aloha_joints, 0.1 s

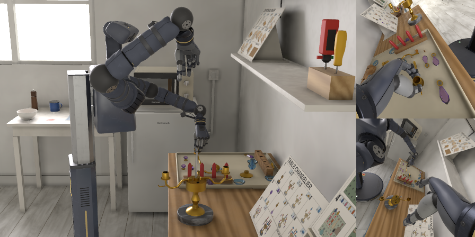R joints 51 125 -17 92 154 -107 -53, 220 -460 607, 0 0 -100, 50 87 0, 96, tips 15 -12 123, 24 106 124, 6 107 125, -10 40 66, -21 39 60. L joints 67 40 -89 72 115 -64 -73, 519 185 82, -13 5 -99, 8 100 4, 20, tips 16 -28 124, 24 -62 125, 7 -64 125, -10 -43 56, -22 -42 51. Torso joints 744. Base. Camera -219 -1787 829, 29 92 -26, 95 -30 1
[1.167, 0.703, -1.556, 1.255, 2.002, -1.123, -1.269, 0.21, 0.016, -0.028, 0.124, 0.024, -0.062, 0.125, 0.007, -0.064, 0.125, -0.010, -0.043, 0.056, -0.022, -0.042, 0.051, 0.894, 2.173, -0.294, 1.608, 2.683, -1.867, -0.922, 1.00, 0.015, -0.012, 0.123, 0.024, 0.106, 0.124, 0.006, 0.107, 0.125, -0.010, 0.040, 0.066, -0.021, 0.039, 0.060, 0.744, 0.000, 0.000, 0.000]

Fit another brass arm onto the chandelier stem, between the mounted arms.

[1.197, 0.581, -1.569, 1.061, 2.038, -1.281, -1.240, 0.05, 0.018, -0.046, 0.119, 0.022, -0.052, 0.122, 0.006, -0.058, 0.123, -0.010, -0.043, 0.056, -0.022, -0.042, 0.050, 0.894, 2.173, -0.294, 1.608, 2.684, -1.868, -0.922, 1.00, 0.015, -0.012, 0.123, 0.024, 0.106, 0.124, 0.006, 0.107, 0.125, -0.010, 0.040, 0.065, -0.021, 0.039, 0.059, 0.744, 0.000, 0.000, 0.001]
